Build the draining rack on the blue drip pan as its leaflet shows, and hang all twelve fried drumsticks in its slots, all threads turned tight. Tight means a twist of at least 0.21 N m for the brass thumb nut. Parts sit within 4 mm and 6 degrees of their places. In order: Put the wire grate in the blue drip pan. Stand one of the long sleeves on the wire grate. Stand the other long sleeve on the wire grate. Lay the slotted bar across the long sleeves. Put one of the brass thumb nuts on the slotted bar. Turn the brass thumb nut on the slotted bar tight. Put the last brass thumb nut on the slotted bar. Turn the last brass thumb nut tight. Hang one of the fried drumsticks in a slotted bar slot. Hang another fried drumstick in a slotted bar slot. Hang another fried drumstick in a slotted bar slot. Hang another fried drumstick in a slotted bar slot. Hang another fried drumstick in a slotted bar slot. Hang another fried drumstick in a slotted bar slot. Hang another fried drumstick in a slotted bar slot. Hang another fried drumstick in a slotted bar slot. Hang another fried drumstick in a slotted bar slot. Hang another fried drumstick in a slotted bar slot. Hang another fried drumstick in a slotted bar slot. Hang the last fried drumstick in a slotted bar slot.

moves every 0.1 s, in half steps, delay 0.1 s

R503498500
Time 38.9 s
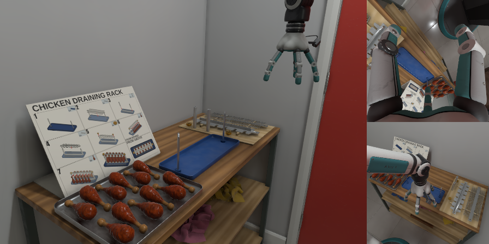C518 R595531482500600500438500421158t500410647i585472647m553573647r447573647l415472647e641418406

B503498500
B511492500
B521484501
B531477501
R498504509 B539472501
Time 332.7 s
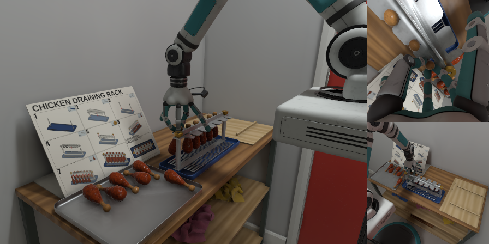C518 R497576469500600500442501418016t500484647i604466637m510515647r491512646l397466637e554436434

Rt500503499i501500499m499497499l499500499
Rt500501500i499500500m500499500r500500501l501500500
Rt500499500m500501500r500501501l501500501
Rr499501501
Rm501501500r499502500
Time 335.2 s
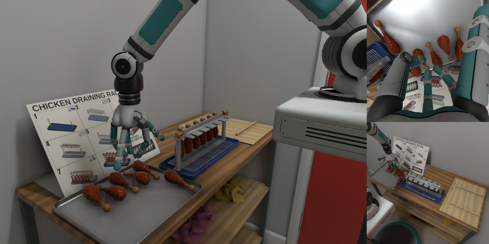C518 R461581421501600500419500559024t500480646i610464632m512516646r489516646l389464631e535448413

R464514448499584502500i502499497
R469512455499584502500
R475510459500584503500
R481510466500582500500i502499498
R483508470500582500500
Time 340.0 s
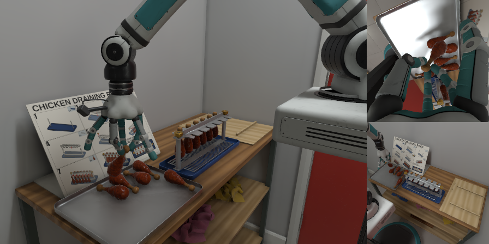C518 R468571413500600500518500598016t500483646i593469643m509511646r490513646l402468641e545437410

R613492549501432498500
R609492558501432498500
R604492565500430500500
R599490574500430500500
R593488582501430498500m498499499
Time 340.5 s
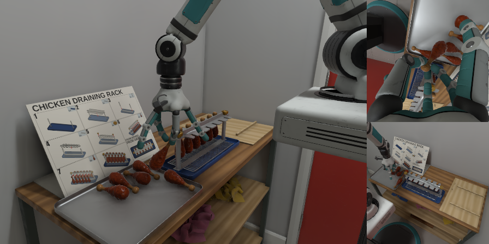C518 R497569429499600499454500589016t500483646i593469643m509511646r490513646l402468641e563427416

R586490586501430498500
R580490587501432498500
R575490591501432498500
R572490594501432498500
R571492595501434498500
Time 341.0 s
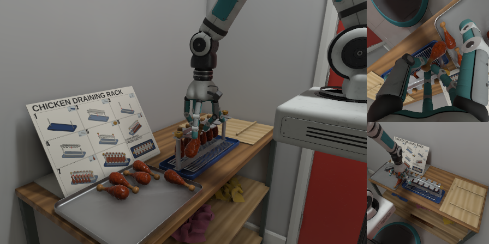C518 R519566453500600499410500543016t500483646i593469643m508512646r489513647l402468641e574423423

R568494596503432500500
R567496597503430500500
R567500597501430498500
R567504597501430498500
R566512599501428498500
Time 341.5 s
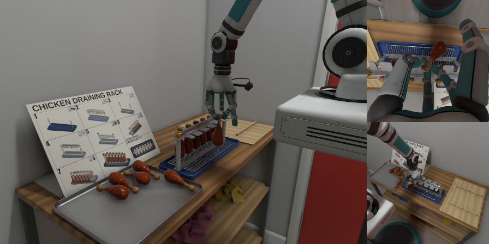C518 R539566482500600499404500472016t500483646i593469643m508512646r489513647l402468641e580424433

R564518598503428500500
R561524595502428501500
R555526591500432500500
R535524571501450498500
R513522547503470500500
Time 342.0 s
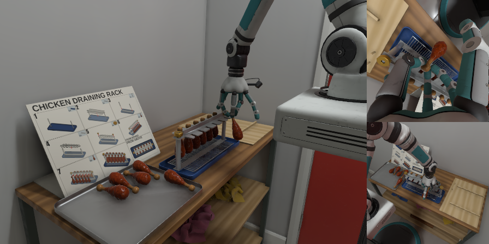C518 R554573506500600499437499422016t500483646i593469643m508512646r489513647l402468641e581431449

R500512523503486500500
R500502507
hold
hold
hold
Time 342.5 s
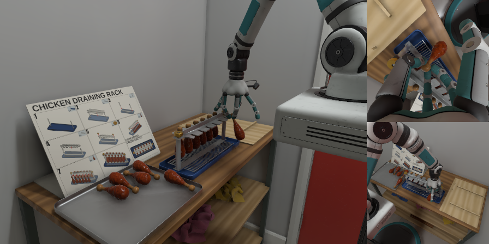C518 R554575509500600500442500418016t500483646i593469643m508512646r489513647l402468641e580432451

hold
R500498497m500498499r504494497
hold
hold
hold
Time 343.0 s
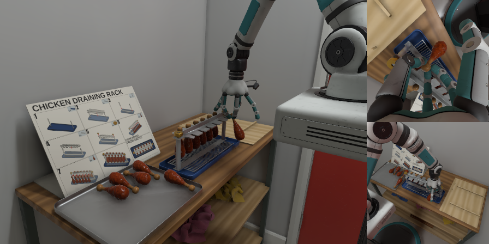C518 R553575509500600500442500418016t500483646i593469643m509511646r490513647l402468641e580432451

R492500507t500504498i501500500m499500500r503495497
R483502512i503499499m500500501l494498496
R480502513t500503499i505499498r502496498l493498495
R482498511i505499497
R483500512t500502499i505499497m498498499r502497499l495498496
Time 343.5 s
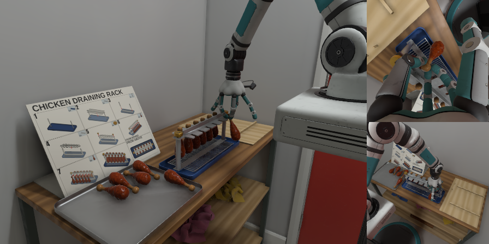C518 R550575511500600500442500418017t500483647i597468641m509512647r490513647l398467639e578434453

R487504510i505498497m499499498l496498496
R492504507i504498497l496498496
Ri503499498m501500499r501497498l496499496
Ri502499498
Ri502499498m501500501
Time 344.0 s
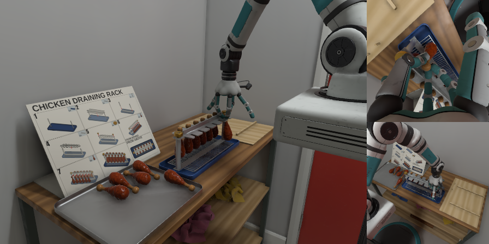C518 R547576514500600500442500418016t500483647i602467637m509511646r491514647l397467638e577436454

Rt500502499i501500499m499500500r500498499l496499497
Rt500501500i500500501m499500500r501499500l499499499
Rt500499500i499501501m500500499r501500500l500499500
Rm501501500r500501500l501500501
Rt500498500m501501500
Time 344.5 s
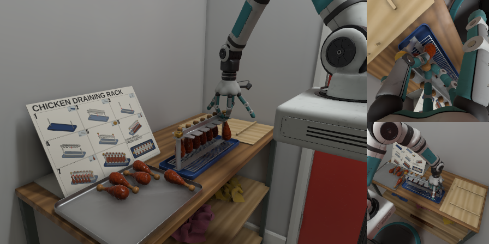C518 R547576514500600500442500418017t500482647i603466637m509512646r491514647l398466638e577436454

Rt500498500m501502500r499502500
Rt500496500m502503500r498503500
Rt500492500i504499498m504506500r494507500l496499497
Rt500487500i507498495m506509501r491510500l493498494
Rt500484500i508497494m508511501r490512500
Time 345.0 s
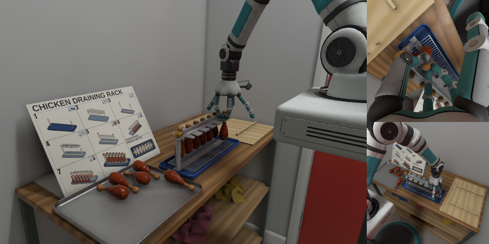C518 R547576513500600500442500418027t500477646i605466636m512516646r488518646l396466637e577436454

Rt500484500i505498495m507510501r490512501
Rt500495500r490512501l496499497
R500496500t500502500i504499496r489510502
R498476499i502499498r489509502
R494456495r489506503l496499496
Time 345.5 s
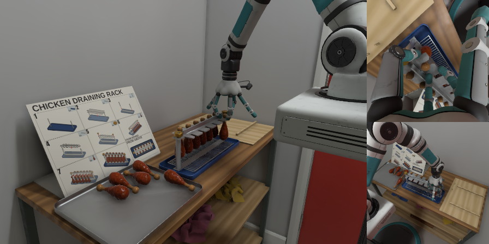C518 R548575513500600500442500418053t500465646i608465633m520527647r482529645l391465633e578435453

R474454471500498500500
R452464444500496500500i504499496r501497501l497499497
R435482424500496500500r506494500
R425498414500494500500r507494499
R421504411500492500500i505498496
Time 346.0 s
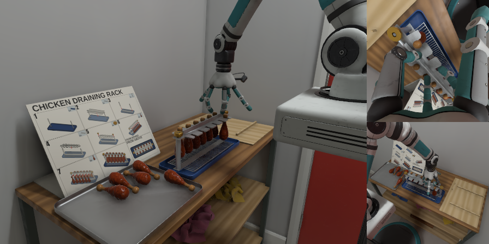C518 R535567500500600500445500417054t500466646i608465633m520527647r477530647l387464629e574430442

R421504411500490500500
R423502413499484502500i504499496
R422502414499478502500
R419500415497466500500i501500499
R417498414497456500500
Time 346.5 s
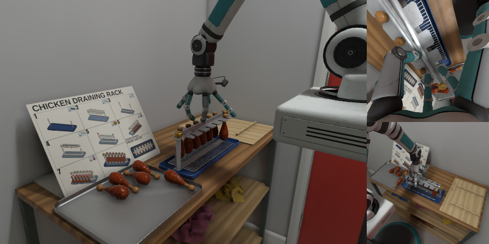C518 R513568476500600501459501409051t500466646i612464630m520527647r480527646l387464629e565429433

R418502416499456502500
R418506419499464502500
R418510419
R418518419499502502500
R418522419499518502500
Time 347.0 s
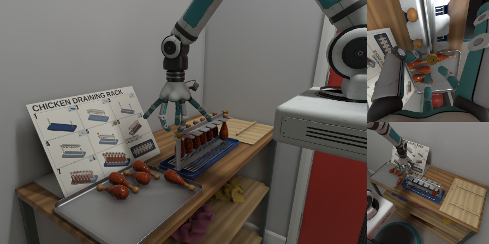C518 R490570452501600500486500401051t500466646i613464629m520527647r480527646l387464629e553434425

R420526420499530502500
R420528420499536502500
R421528419499540502500
R423528420500542503500
R423530423500542503500
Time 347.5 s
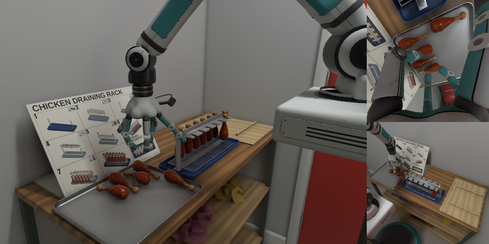C518 R467578430501600500456501410051t500466646i613464629m520527647r480527646l387464629e537445416

R433540433499536502500
R449550445499528502500
R471548469499518502500
R490540490
R500522500
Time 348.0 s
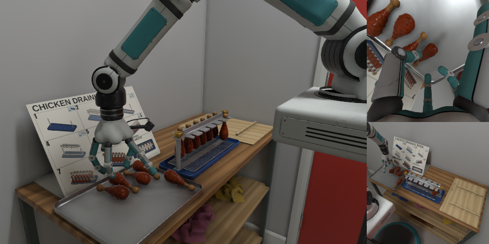C518 R453592415501600500434501425051t500466646i613464629m520527647r480527646l387464629e527458410

R503506500
hold
hold
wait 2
R503496502
hold
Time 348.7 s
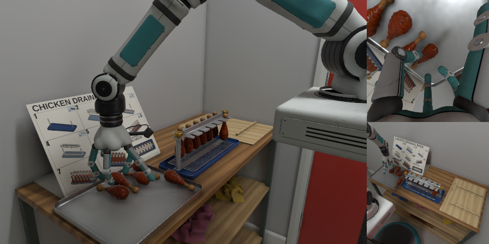C518 R453593415500600500435500424051t500466646i613464629m520527647r480527646l387464629e526459411

hold
R504498501
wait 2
R503514500
R503530500
R502538501
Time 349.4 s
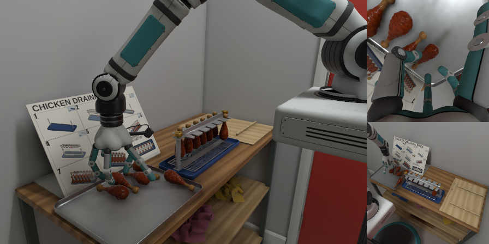C518 R453595415500600500435500424051t500466646i613464629m520527647r480527646l387464629e525461411

R502538501
R503536500
R503532500
R503524500
R503518500
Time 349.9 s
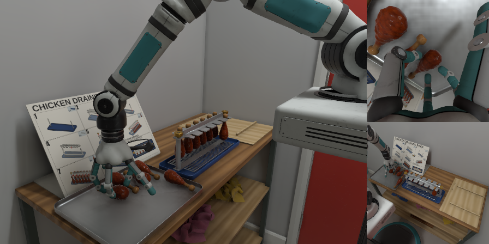C518 R453606415501600500435500424051t500466646i613464629m520527647r480527646l387464629e522467411

R502510501
hold
hold
hold
Rt500503500m498497500r502497500
Rt500506500m495494500r504495500
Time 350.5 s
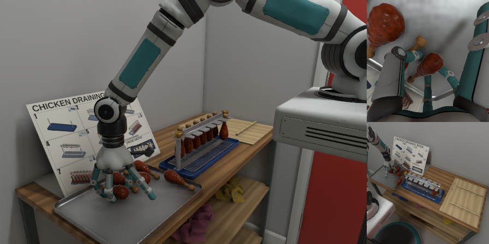C518 R453607415500600500435500424051t500467646i613464629m520527647r480527646l387464629e521468411

Rt500509500m494492500r506492500
Rt500509500m497495500r503496500
Rt500501500m499498499r500499500
R503498500t500503498i498500502m497496497r501498498l502501502
Ri495501504r502497498l506502505
